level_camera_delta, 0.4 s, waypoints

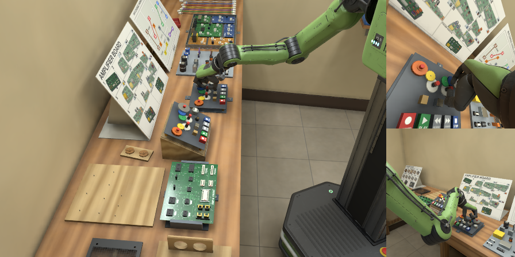R 38 857 1280, 11 97 23, -91 1 42, 7, tips 17 32 106, 18 63 108, 6 44 71, -10 41 63. Base. Camera 894, -1 64 77, 100 2 0

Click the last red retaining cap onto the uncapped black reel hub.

R501491500500503500494t500505500i500495499m500499503r500499502 B500500500
